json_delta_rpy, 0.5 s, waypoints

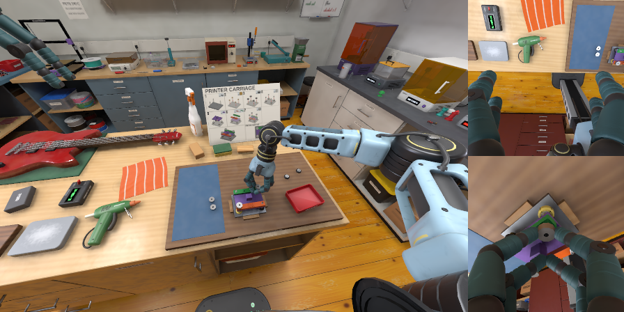R 436 -151 953, -22 19 -96, -64 -76 0, 15, tips 19 -15 130, 19 16 131, -19 6 127, -19 -6 127. L 476 304 1351, 0 0 -100, 0 -100 0, 112, tips 19 66 131, 19 -66 131, -19 -66 131, -19 66 131. Base. Head -10 45. Camera 133 -14 1448, 69 -12 -71, -17 -98 0

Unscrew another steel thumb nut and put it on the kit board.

{"right": {"position": {"x": -0.5, "y": -18.7, "z": 0.5}, "rotation": {"roll": 0.1, "pitch": -0.1, "yaw": 74.0}, "grip": 0.01, "thumb": {"thumb_x": 0.0, "thumb_y": 12.8, "thumb_z": -5.3}, "index": {"index_x": 0.0, "index_y": -21.1, "index_z": -9.8}, "middle": {"middle_x": 0.0, "middle_y": -10.9, "middle_z": -5.4}, "ring": {"ring_x": 0.0, "ring_y": 10.8, "ring_z": -5.4}}, "left": {"position": {"x": 0.0, "y": -0.6, "z": 0.2}, "rotation": {"roll": 0.0, "pitch": 0.1, "yaw": 0.0}}, "base": {"forward": 0.3, "left": 0.3, "turn_left": 0.0}}
